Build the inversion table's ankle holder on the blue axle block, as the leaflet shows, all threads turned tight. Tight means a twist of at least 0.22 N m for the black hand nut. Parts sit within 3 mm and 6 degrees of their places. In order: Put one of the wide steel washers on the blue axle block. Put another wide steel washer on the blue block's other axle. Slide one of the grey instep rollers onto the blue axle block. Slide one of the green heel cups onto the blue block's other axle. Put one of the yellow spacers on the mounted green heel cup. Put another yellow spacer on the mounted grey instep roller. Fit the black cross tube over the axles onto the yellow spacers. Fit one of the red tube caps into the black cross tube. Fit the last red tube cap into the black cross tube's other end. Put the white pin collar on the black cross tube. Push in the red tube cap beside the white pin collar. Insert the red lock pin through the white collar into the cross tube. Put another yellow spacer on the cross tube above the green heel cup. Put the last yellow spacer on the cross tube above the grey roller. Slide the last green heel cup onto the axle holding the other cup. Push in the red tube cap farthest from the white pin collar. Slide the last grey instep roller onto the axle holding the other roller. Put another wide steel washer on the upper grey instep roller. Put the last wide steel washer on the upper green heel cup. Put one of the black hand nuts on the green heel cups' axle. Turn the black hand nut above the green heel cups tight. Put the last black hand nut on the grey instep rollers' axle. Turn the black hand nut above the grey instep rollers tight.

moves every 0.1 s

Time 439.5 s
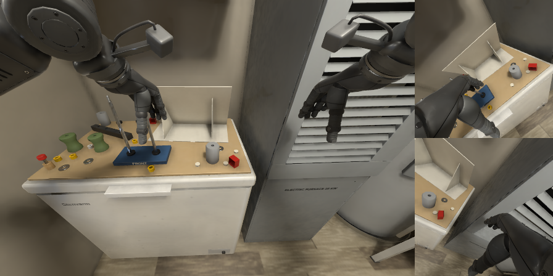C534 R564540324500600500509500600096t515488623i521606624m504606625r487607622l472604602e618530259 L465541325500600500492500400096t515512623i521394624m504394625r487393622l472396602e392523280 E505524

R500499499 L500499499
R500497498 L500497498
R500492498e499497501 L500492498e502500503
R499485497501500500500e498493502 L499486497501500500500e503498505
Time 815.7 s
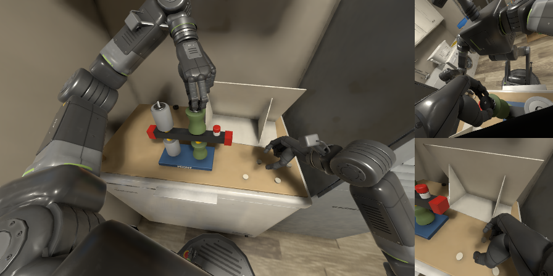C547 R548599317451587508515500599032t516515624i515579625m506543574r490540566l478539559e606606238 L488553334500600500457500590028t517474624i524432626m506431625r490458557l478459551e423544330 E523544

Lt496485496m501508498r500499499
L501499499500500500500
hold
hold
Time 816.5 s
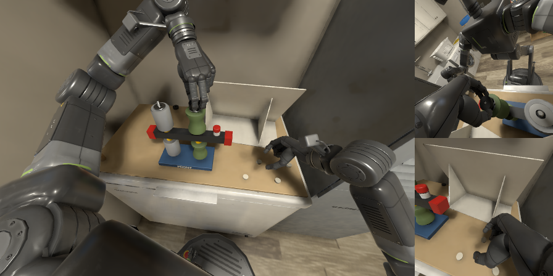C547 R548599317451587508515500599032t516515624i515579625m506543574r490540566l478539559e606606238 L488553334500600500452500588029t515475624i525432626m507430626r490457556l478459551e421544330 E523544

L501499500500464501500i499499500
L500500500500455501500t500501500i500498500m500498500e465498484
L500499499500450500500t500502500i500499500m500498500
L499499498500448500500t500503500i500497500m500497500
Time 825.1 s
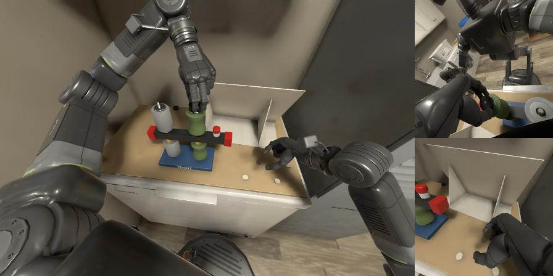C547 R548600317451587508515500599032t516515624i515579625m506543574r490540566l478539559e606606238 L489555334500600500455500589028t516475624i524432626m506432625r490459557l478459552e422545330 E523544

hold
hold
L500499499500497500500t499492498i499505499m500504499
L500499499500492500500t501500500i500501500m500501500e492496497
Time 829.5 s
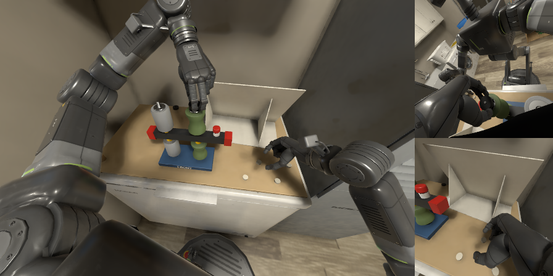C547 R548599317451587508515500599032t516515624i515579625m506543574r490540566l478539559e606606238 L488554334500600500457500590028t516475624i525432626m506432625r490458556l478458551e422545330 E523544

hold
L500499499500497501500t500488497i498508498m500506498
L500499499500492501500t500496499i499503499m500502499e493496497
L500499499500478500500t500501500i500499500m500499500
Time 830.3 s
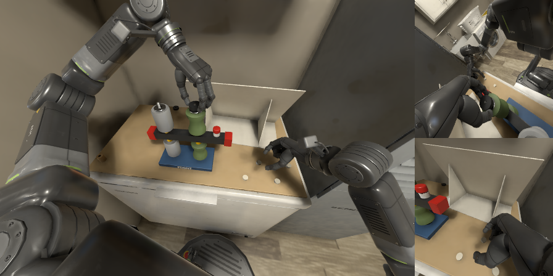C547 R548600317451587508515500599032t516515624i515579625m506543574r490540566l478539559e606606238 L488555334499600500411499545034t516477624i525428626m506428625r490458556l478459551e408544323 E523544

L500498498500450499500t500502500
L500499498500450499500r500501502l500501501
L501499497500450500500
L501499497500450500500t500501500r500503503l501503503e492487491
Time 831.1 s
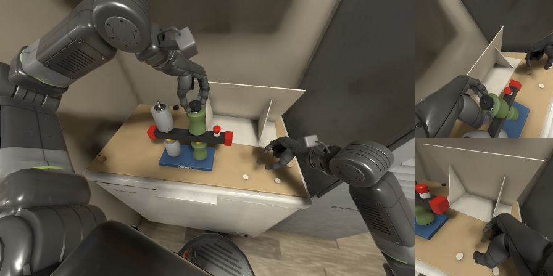C547 R548599317451587508515500599032t516515624i515579625m506543574r490540566l478539559e606606238 L488554333500600500444499417038t516480624i524426626m506427626r490460562l479461556e401534317 E523544

L501499499500468500500r500500502l500500502
L501498499500481500500r500500502
Lr500500502l501500502
L500499499
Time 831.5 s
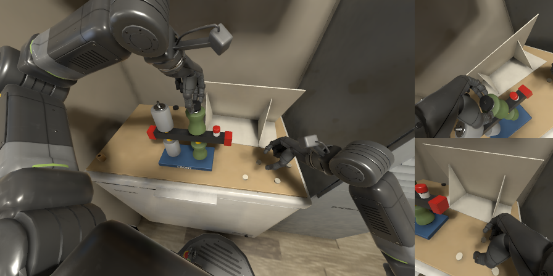C547 R548599317451587508515500599032t516515624i515579625m506543574r490540566l478539559e606606238 L489554333500600500473500404038t516480624i524426626m506427626r490460565l478461559e407530320 E523544

Lr500500501
hold
hold
L500499499500501500500t499496500i500506500m500506500
L500499499500503500500e495499497
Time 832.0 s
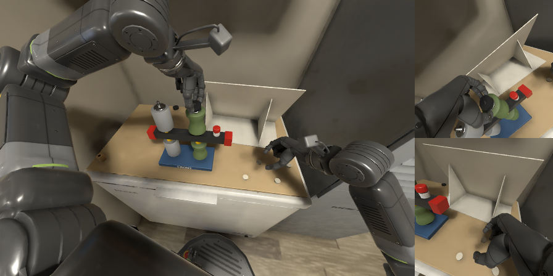C547 R548599317451587508515500599032t516515624i515579625m506543574r490540566l478539559e606606238 L488554333500600499472499404036t515479624i524428626m506428626r490460566l479461559e407530320 E523544

L500499499500506500500t500496501i500506500m500506500
L500499498500512500500t500496500i500500499m500500499
L500500498500524500500t500497499i500504499m500503499
L500500498500537500500t501491497i499508498m500506497r500500498l500500498
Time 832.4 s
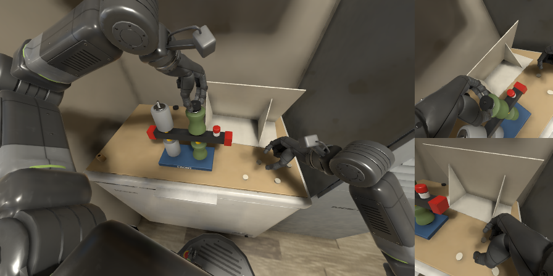C547 R548599317451587508515500599032t516515624i515579625m506543574r490540566l478539559e606606238 L488554333500600499448499415030t515475624i524430625m506430626r490460566l479461559e403532318 E523544

L499499499500545500500t501486496i499511498m500510497r500500497
L499499499500548500500t501485496m500510497l501500497
L499499499500549499500r500500497e493512496
L499499499500550499500r500500497l501499497
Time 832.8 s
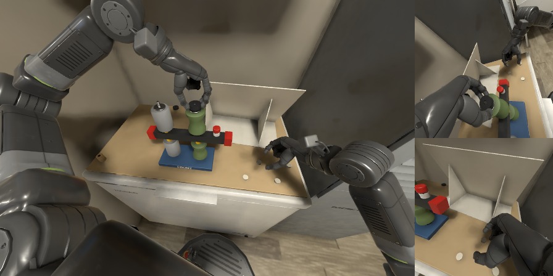C547 R548599317451587508515500599032t516515624i515579625m506543574r490540566l478539559e606606238 L488555334500600500405499467028t516474624i524431626m506431625r490460562l479461556e397540315 E523544

L500499499500548500500
L500499499500549500500t499486496r500500497l500500498
L500499499500550500500l500500498
L500499499500550500500r500499497l500500498
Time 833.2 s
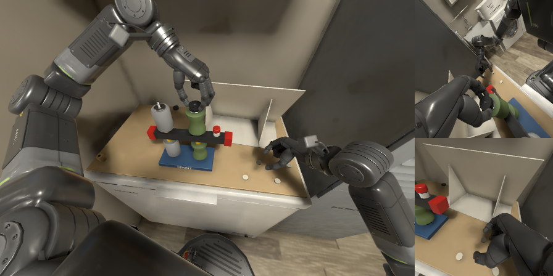C547 R548600317451587508515500599032t516515624i515579625m506543574r490540566l478539559e606606238 L488555334500600500404500529028t516474624i524431626m506431625r490460559l479460554e403544320 E523544

L500499499500549500500e535499520
L500499500500547500500l500499498
L500499500500540500500
L500499499500532500500r499499499
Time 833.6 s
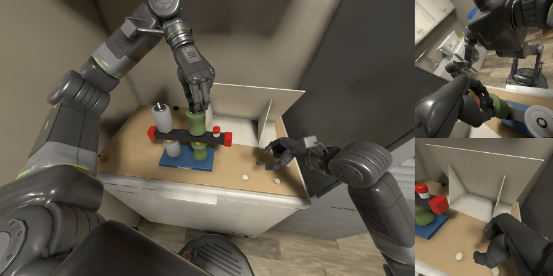C547 R548600317451587508515500599032t516515624i515579625m506543574r490540566l478539559e606606238 L488555334500600499447501585028t515474624i524432626m506431625r490459557l479459551e417545328 E523544

L500499499501519500500
hold
L500498499r500498499l500499500
hold
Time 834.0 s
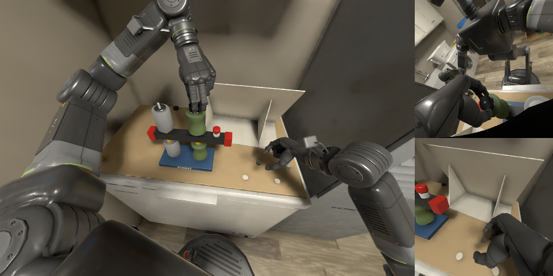C547 R548600317451587508515500599032t516515624i515579625m506543574r490540566l478539559e606606238 L489555334500600500457500590028t515475624i524432626m506432625r490458556l478459551e422545330 E523544

L500499499500499501500t500489498i499507498m500506498r500499500
L500499499500497501500t500496499i499502499m500502499r500501500
L500498499500492500500t500501500i500499500m500499500l500501500
L500498499501478500500t500501500i500499500m500499500r500501500
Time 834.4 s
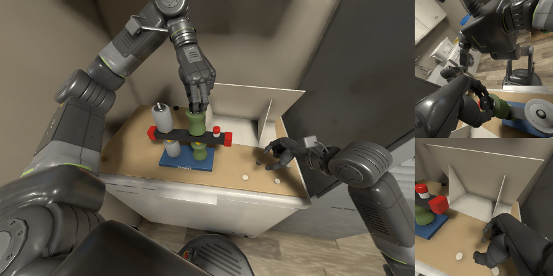C547 R548600317451587508515500599032t516515624i515579625m506543574r490540566l478539559e606606238 L489555334500600500449500586031t515476624i525430626m506430626r490458556l478459551e421545329 E523544

L499499499501464500500t500502500i500498500m500498500e467497486
L499499499500455500500t500502500i500498500m500498500
L499499498500452500500t500502500i500498500m500498500
L499498498500449500500t500501500
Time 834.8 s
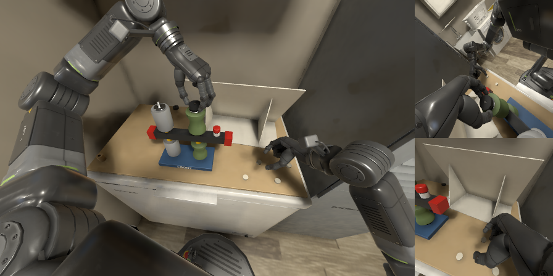C547 R548599317451587508515500599032t516515624i515579625m506543574r490540566l478539559e606606238 L488555334499600500411499546035t515478624i525428626m506428626r490458556l478459551e407543323 E523544

L500499497500449499500
L500499497500449499500i499499500m500499500r500501502l501501502e475492480
L501499498500450500500r500501504l501501504
L501498498500449500500t500501501l501501503
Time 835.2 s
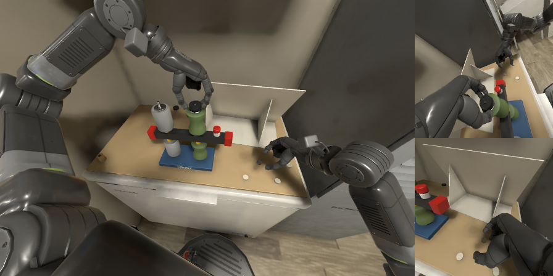C547 R548600317451587508515500599032t516515624i515579625m506543574r490540566l478539559e606606238 L488555334499600499406499465037t515478624i524427626m506427626r490459559l478460554e397541315 E523544

L502499498500450500500r500499505l501501505
L502499498500450500500r500500504
L502499498500450500500r500499503l500500504
L501498499501458500500r500500502l500500502e521478509
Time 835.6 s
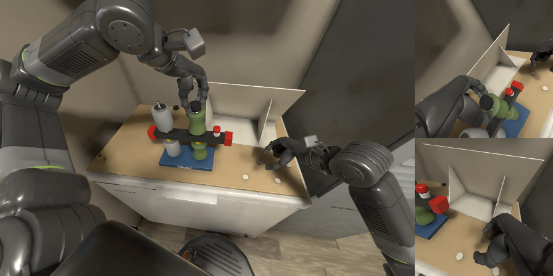C547 R548600317451587508515500599032t516515624i515579625m506543574r490540566l478539559e606606238 L488555333500600500451500413038t515479625i524427626m506427626r490459564l479461558e401534317 E523544

L501499499500468500500r500500502
L501499499500481500500
Lr500501501
Lr500501501
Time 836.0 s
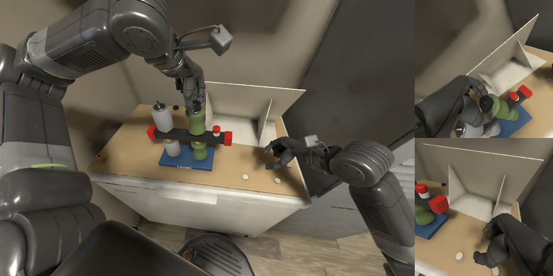C547 R548599317451587508515500599032t516515624i515579625m506543574r490540566l478539559e606606238 L489554333500600500473500404038t515479625i524427626m506427626r490459566l479461559e406529319 E523544

hold
Lt500496500i500504500m500504500
L500499499500501500500t500494500i500506500m500506500
L500499499500503500500t500494500i500506500m500506500
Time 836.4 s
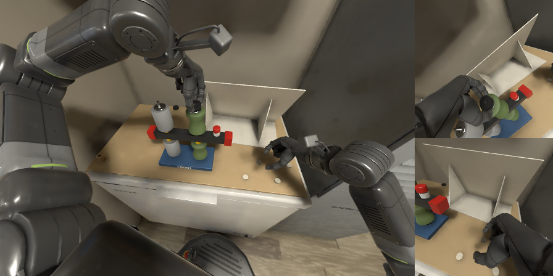C547 R548599317451587508515500599032t516515624i515579625m506543574r490540566l478539559e606606238 L488554333500600500471500404031t515476625i524430626m506429626r490460566l479461559e406529319 E523544

L500499499500507500500t500497500i500501500m500500499
L500499498500512500500t501488496i499506498m500506497r500500499
L500499498500524500500t502476492i498512496m500511495r500500497l500499498
L499500499500536500500t503468488i498517495m500516494l501500497
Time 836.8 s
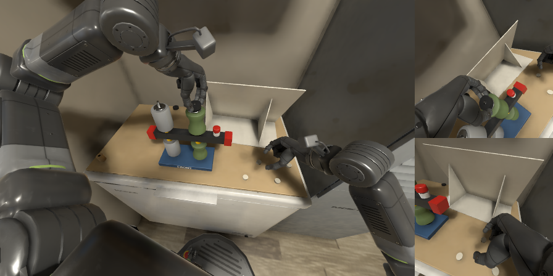C547 R548599317451587508515500599032t516515624i515579625m506543574r490540566l478539559e606606238 L488555333500600500447499415028t516474624i524431625m506430625r490460564l479461558e403532317 E523544

L499499499500545500500t502470489r500500497l501499497
L499499499500550500500r500500497l501499498e484518492
L500499500500552500500r500500497l500500498
L500499500500552500500r500500497l500500498
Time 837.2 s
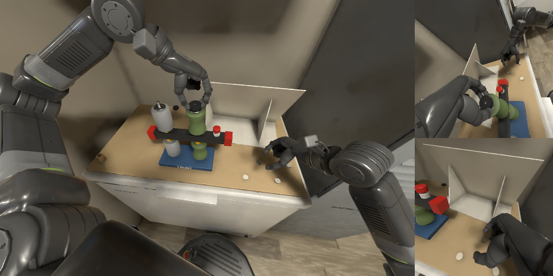C547 R548599317451587508515500599032t516515624i515579625m506543574r490540566l478539559e606606238 L488555333499600500404499471028t516473624i524431625m506430625r490460561l479460555e397540315 E523544

L500499500500552500500
L500499500499552500500r500499497l500499498e519504516
L501499500499553500500
L501499500500552500500
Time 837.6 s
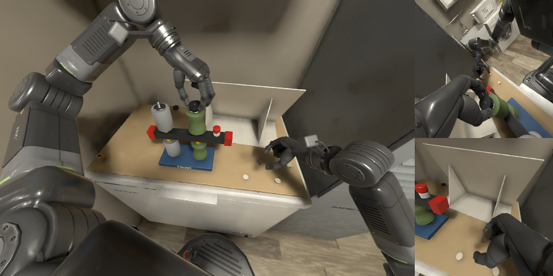C547 R548599317451587508515500599032t516515624i515579625m506543574r490540566l478539559e606606238 L488555334499600499407499536028t516473624i524431625m506430625r490459558l479459553e405543321 E523544

L501499500501552499500t501473490i498514496m499514495r499499498l500499498
L501499500500549500500t502470489i498516496m499515495e540498519
L501499499500535500500r500499499
L501499499501519500500r500498499
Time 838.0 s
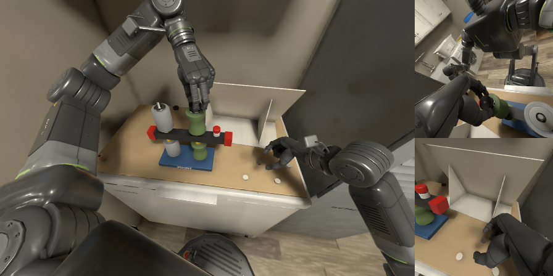C547 R548600317451587508515500599032t516515624i515579625m506543574r490540566l478539559e606606238 L488555334501600499450501587027t516473624i525431626m506431625r490458556l478458551e419543328 E523544

L501499499501512500500t501470489i497516495
L501499499501510501500
L501499499501509501500t500474491i498514496m500514495
L501499499501508501500t501472490i498515496
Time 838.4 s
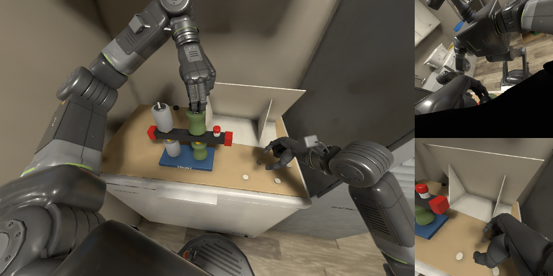C547 R548600317451587508515500599032t516515624i515579625m506543574r490540566l478539559e606606238 L488555334500600500463500593028t516473624i524431626m506431625r490457556l478458551e423543330 E523544

L501499499500505500500t501470489i498516495m500515495
L501499499500502500500
hold
hold
L501499499501499501500t500477493i498512497m499512496
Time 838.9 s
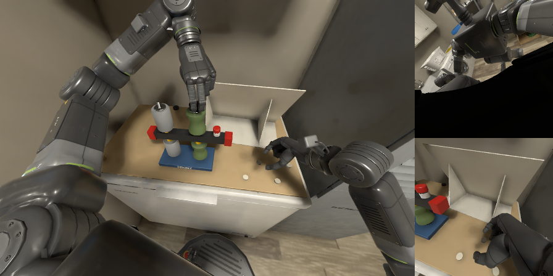C547 R548600317451587508515500599032t516515624i515579625m506543574r490540566l478539559e606606238 L488555334500600500466501594028t516473624i524431625m506431625r490457556l478458551e424543330 E523544

L501499499501497500500t500492498i499504499m500504499
L501499499501490500500t500501500i500499500m500499500
L500499499500481500500t500501500i500499500
L500499498500465501500t500501500i500498500m500498500
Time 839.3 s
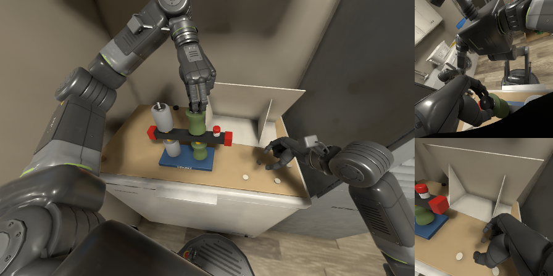C547 R548600317451587508515500599032t516515624i515579625m506543574r490540566l478539559e606606238 L488555334500600500453500589032t515476624i524430626m506429626r490457556l478458551e421544329 E523544

L499499498501452501500t500502500i500498500m500498500e459499482
L498498498501444500500t500505500i500496500m500496500r500501501l500501501
L499498497500443499500m500499500r500501502
L500499497500443499500t500502500i500499500r500502506l501502505e465494475
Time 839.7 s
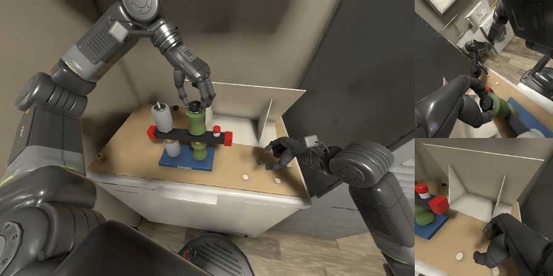C547 R548599317451587508515500599032t516515624i515579625m506543574r490540566l478539559e606606238 L488555334499600500406499533039t515480625i524426626m506426626r490458557l478459551e405543321 E523544

L501499498500443500500r500501504l501501504
L501499498500442500500i499501500r500501506
L501499498500443500500r500501505l500500502
L501499498501443500500
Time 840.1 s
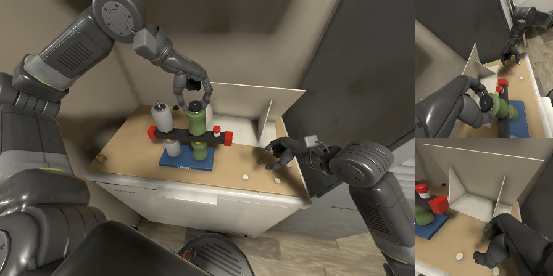C547 R548600317451587508515500599032t516515624i515579625m506543574r490540566l478539559e606606238 L488555334499600499412499452039t515480624i524426626m506427626r490460564l479460556e397539315 E523544

L502498498501444499500l500500502e516477506
L502498499501449499500r500500501l500500502
L502498499500459500500
L501499499500476500500l500500502
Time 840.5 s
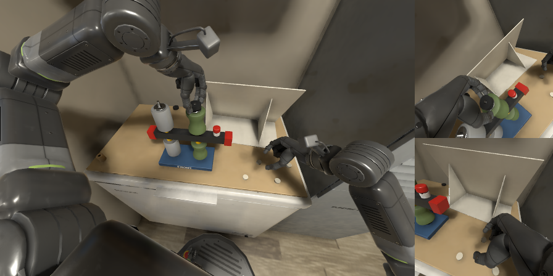C547 R548599317451587508515500599032t516515624i515579625m506543574r490540566l478539559e606606238 L488555333500600500465500406039t515480624i523426626m506427626r490460566l478460558e404530318 E523544

L501499499500491500500
Ll501500501
hold
hold
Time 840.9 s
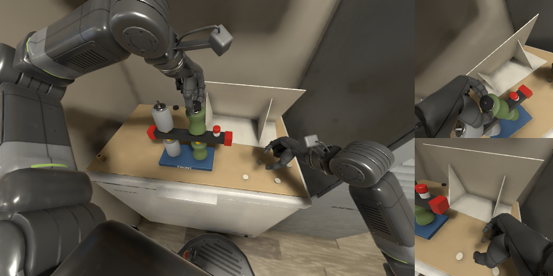C547 R548599317451587508515500599032t516515624i515579625m506543574r490540566l478539559e606606238 L489555333500600500472500404039t515480624i523426626m506427626r490460566l479460560e406529319 E523544

L500499499
L500499499500501500500t500495500i500506500m500506500
L500499499500502500500
L500499499500504500500t500495500i500506500m500506500
L500500498500508500500t500495500i500500499m500500499
